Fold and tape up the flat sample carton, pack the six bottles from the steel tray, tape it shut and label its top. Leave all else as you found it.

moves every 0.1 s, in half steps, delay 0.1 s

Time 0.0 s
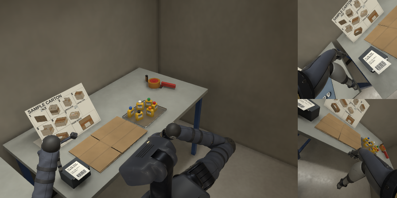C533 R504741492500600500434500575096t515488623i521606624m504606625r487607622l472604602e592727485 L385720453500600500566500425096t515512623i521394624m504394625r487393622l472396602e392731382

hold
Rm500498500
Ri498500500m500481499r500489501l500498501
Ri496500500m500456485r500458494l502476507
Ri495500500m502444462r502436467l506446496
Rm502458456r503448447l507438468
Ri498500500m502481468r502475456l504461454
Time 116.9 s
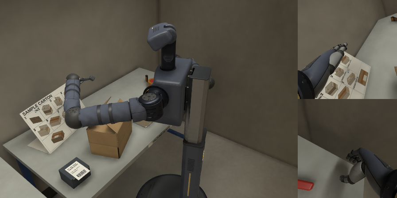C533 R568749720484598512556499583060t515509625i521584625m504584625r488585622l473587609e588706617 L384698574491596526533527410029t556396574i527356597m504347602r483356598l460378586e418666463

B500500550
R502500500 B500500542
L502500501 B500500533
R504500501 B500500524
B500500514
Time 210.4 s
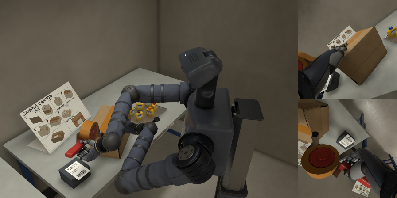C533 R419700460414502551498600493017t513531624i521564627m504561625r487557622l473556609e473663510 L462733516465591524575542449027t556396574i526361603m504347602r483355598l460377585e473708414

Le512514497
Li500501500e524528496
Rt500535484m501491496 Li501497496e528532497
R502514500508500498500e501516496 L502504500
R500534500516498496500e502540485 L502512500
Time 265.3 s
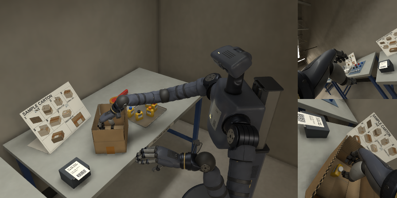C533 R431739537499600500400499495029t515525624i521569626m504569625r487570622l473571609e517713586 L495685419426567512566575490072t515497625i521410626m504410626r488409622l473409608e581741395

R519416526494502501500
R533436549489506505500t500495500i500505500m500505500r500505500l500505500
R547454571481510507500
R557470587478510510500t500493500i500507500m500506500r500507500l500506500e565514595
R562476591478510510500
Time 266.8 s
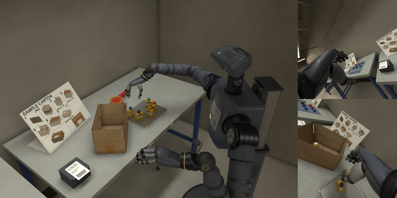C533 R470718596488597480401489504052t515514624i521580626m504580625r487581622l473583609e568695637 L495685419426567512566575490072t515497625i521410626m504410626r488409622l473409608e581741395

R532512554e550328504
R532514560503498497500
R537524573507498496500
R540536583509496496500
R539546587511496495500
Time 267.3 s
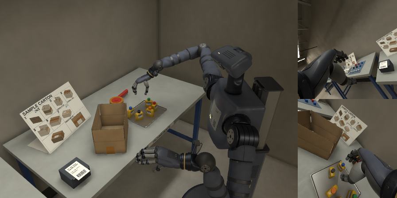C533 R480723613491598485400491500052t515514624i521580626m504580625r487581622l473583609e582658639 L495685419426567512566575490072t515497625i521410626m504410626r488409622l473409608e581741395

R534552586513496493500
R531560583513496493500
R528566579513496493500
R526566580515496492500
R524560572513496493500
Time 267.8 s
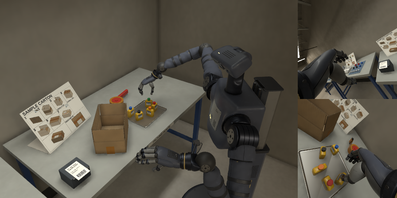C533 R488738636497600495400497495052t515514624i521580626m504580625r487581622l473583609e586658639 L495685419426567512566575490072t515497625i521410626m504410626r488409622l473409608e581741395

R517536543507498496500
hold
hold
hold
R500500500
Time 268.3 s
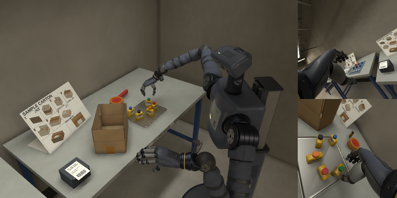C533 R491744644500600500400500494052t515514624i521580626m504580625r487581622l473583609e586661639 L495685419426567512566575490072t515497625i521410626m504410626r488409622l473409608e581741395

Rt500502500i500499500m500499500r500499500
R498514500t501504500i500498500r500498500l500498500
R498536499t501509500i500496500m500498500r500494500l500494500
R498548499t500505500i500495500m500495500l500496500
R498544500i500494500m500495500r500495500l500496500
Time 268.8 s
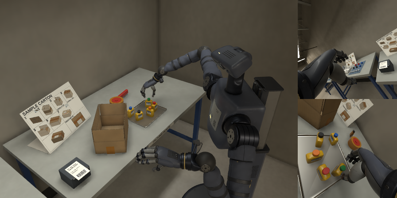C533 R491749644500600500400500494044t515519624i521578626m504579625r487577622l473579609e585663640 L495685419426567512566575490072t515497625i521410626m504410626r488409622l473409608e581741395

R500530500i500496500m500495500l500497500
Rt500503500m500500499
R502502500t501509499i500496499m500499500
Rt500499500i500498500r500498500
Rt500505500i500490500m500491501r500490500l500492500
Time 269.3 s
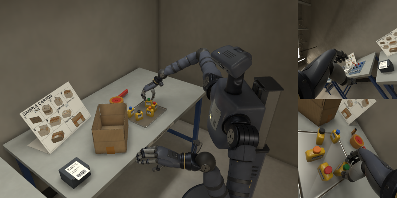C533 R491755644500600500400500494033t516525624i521571625m504574625r487574622l473575609e583667640 L495685419426567512566575490072t515497625i521410626m504410626r488409622l473409608e581741395

Rt499509500i500489500m500488500r500487500l500489500
Rt500510500i500489500m500488500r500488500l500489500
Rt500508500m500494500l500495500
Rt500497500i500500499m500495500l500495500
Rt501504498i500496498m500499499r500496500l500494500
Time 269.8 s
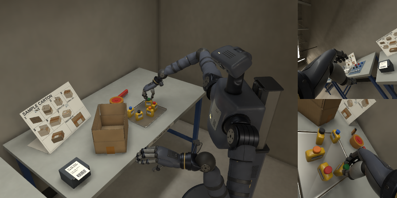C533 R491755644500600500400500494017t515530625i521562626m504562626r487560622l473564609e583667640 L495685419426567512566575490072t515497625i521410626m504410626r488409622l473409608e581741395

R500500500t501510497i500493498m500498499
Rt501514496
Rt501510498i500495499m500499499
Ri499494499m500497499r500499499l500499500
Ri499493498
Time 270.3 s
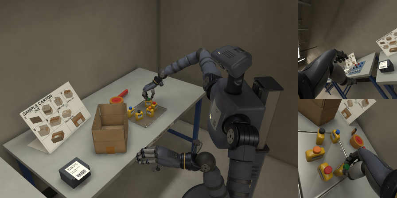C533 R491755644500600500400500494015t515532624i521561626m504562625r487556622l473558609e583667640 L495685419426567512566575490072t515497625i521410626m504410626r488409622l473409608e581741395

Rt501509498
Rt501510497
Rt501511497
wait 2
R500466500i500493497m501497498
R497434497t501512496
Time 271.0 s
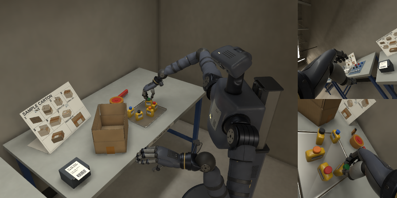C533 R491755644500600500400500494015t515531624i521560626m503562626r487555621l473557609e583667640 L495685419426567512566575490072t515497625i521410626m504410626r488409622l473409608e581741395

R490422484i500492497
R483428465500496500500t501513496m500496499
R470436448500494500500
R461442436500494500500
R458446430500494500500
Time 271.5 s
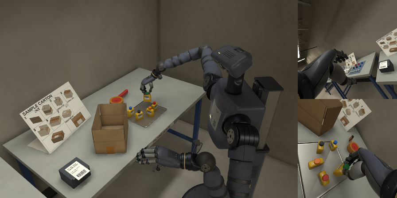C533 R487737637500600500400500492014t515532624i522560625m504562625r487555621l473557609e585660639 L495685419426567512566575490072t515497625i521410626m504410626r488409622l473409608e581741395

R458446430500492500500
R460446430500492500500
R460446430498494500500
R460446432498494500500
R459446434500494500500
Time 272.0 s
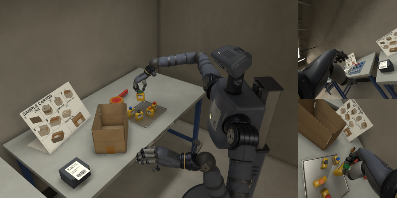C533 R476723619500600500401500486014t515532624i522560625m504562626r487555621l473557609e578675641 L495685419426567512566575490072t515497625i521410626m504410626r488409622l473409608e581741395

R461450438500494500500
R461452438500492500500
R460450432502492500500
R454448425
R446454419500498500500
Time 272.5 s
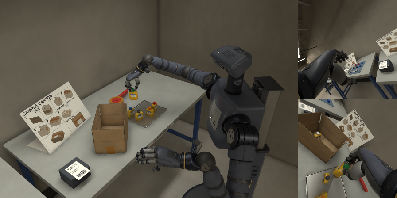C533 R465709601500600500402500480014t515532624i522560625m504562626r487555621l473557609e555696633 L495684419426567512566575490072t515497625i521410626m504410626r488409622l473409608e581741395

R442466416500498500500
R444488419m501495498
R450510424
R456524431
R459532436
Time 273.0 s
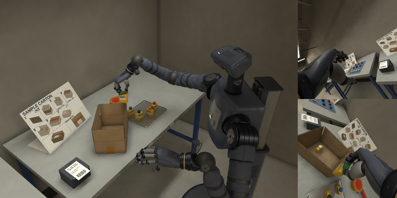C533 R451703580500600500402500478014t515532624i522560625m504562626r487555621l473557609e533699617 L495685419426567512566574490072t515497625i521410626m504410626r488409622l473409608e581741395

R459538434
R458542430
R455544429
R455546429
R458548430
